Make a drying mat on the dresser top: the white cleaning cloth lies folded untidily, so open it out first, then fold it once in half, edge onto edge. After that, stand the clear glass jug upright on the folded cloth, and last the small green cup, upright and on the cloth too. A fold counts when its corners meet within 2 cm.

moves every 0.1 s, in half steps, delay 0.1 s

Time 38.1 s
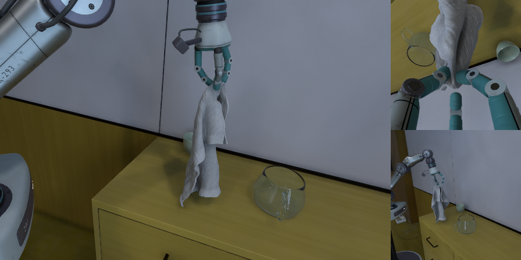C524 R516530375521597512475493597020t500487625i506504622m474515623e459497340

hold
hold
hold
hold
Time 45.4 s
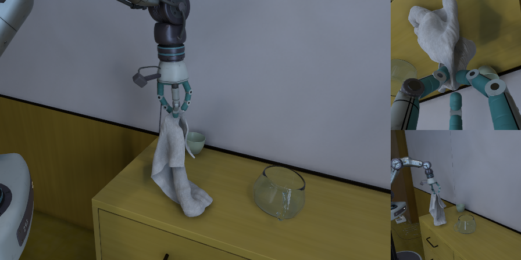C524 R493553383511599510476493597020t500487625i506504622m474515623e444488339

R436562523499500506500
R436562521499500506500
R436562521
R438562521499500504500
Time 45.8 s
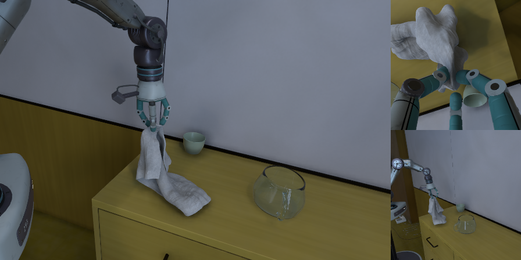C524 R477569388507599508476494597020t500487625i506504622m474515623e440488344

R440560520497500503500
R445556517497498503500
R448554515
R448552515500500502500
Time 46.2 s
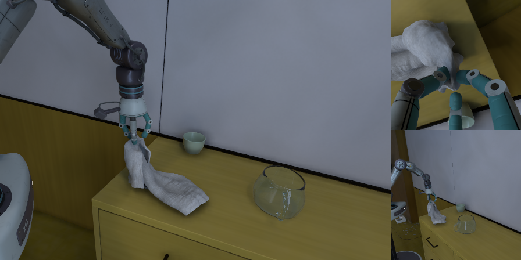C524 R466580392504600507476495597020t500487625i506504622m474515623e439490348

R450550514
R452550512500500502500
R454548512
R461540510
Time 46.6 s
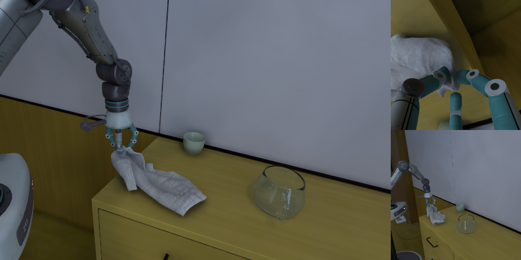C524 R456592395503600506476495597020t500487625i506504622m474515623e437494355

R470532508500500502500
R483518502
R494504501
hold
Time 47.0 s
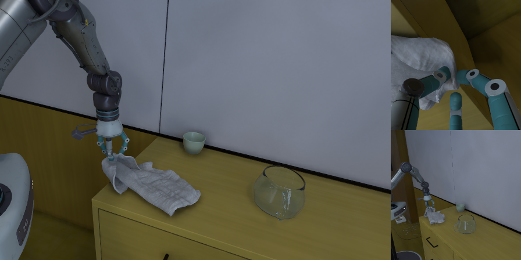C524 R449599397502600505476495597020t500487625i506504622m474515623e435497360

hold
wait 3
R502500500
hold
hold
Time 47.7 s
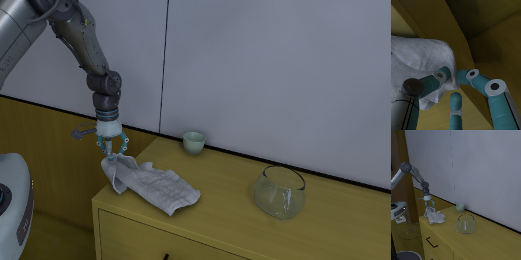C524 R449599398502600506476495597020t500487625i506504622m474515623e435497361

R500498498
hold
Rt500485497i519511501m503498500
Rt500470496i533519500m493504501
Rt500459493i543525496m486508500
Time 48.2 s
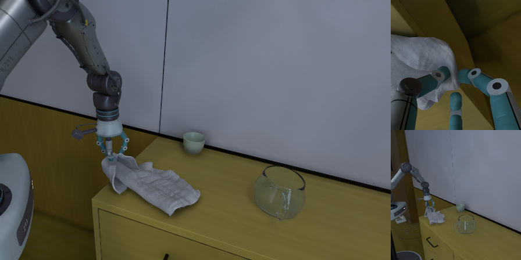C524 R449599398502600506476495597027t500482624i512507622m475514623e435497361

Rt500475498i525515499m486508500
Rt500492501i509505500
Ri498499502
Rt500504502
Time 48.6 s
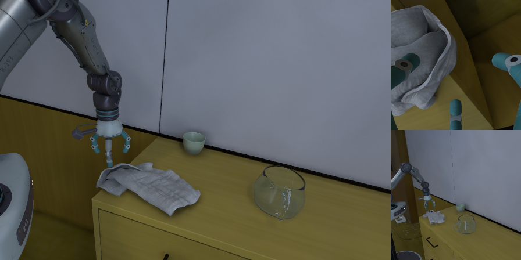C524 R449599398502600506476495597081t500452622i542524622m462522623e435497361

hold
hold
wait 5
R503478497
R510458494498500502500
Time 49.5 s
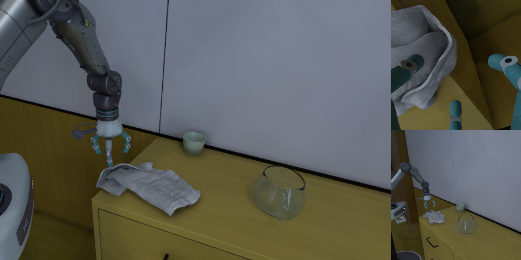C524 R449599398502600506476495597077t500455623i540523623m461523623e435497361

R532448487496502501500
R556450478495504503500
R577464468495508503500
R590482463496510501500
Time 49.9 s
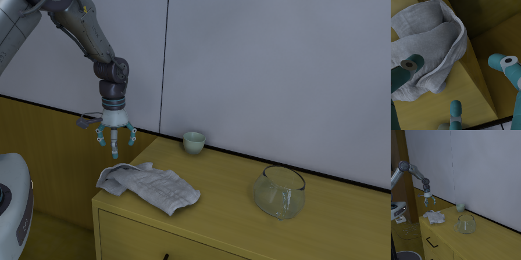C524 R458588394501600502478498598077t500455623i540523623m461523623e438493354

R597496460498512502500
R597504460498512502500
R595512460498512502500
R591520459500512500500
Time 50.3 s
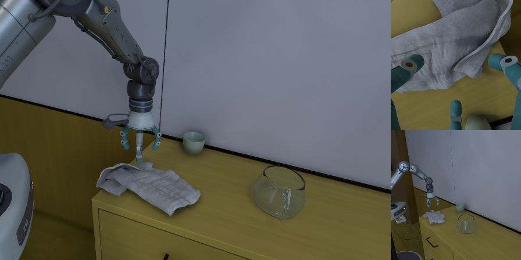C524 R478588386500600500487500599077t500455623i540523623m461523623e450496351

R587524460500510500500
R582526463500508500500
R564522471500508498500
R541514480
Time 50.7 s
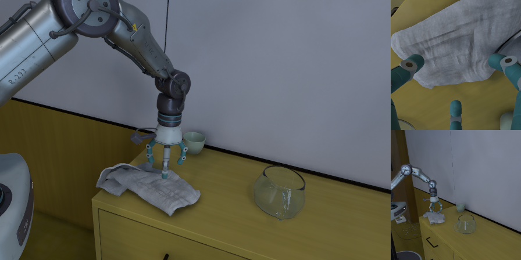C524 R496593378499600499494501600077t500455623i540523623m461523623e460503348

R521506490
R505502495500500500500
hold
hold
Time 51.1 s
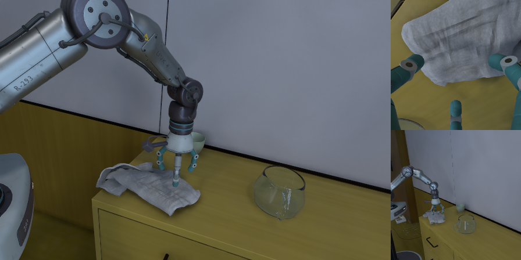C524 R500594376499600499496501600077t500455623i540523623m461523623e462504348

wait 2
R500512498
R501526496
R501534496500502498500
R501534496
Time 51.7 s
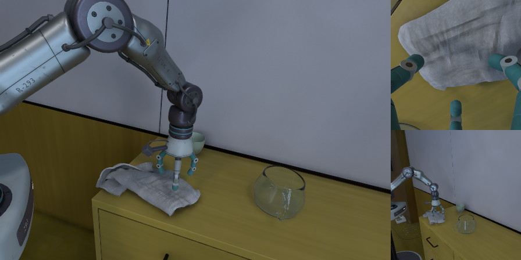C524 R500599376500600500496500600077t500455623i540523623m461523623e464506349

R501532496
R499528496
R498516498
hold
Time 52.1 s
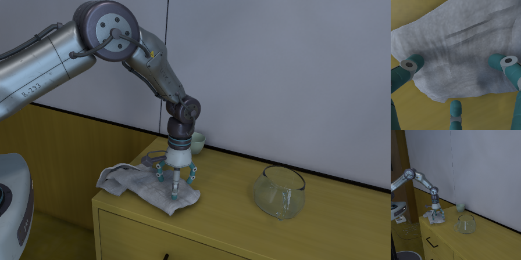C524 R500605375500600500497500600077t500455623i540523623m461523623e465509350

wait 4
R498500498
hold
hold
hold
R498500498
R498504498
R500508498
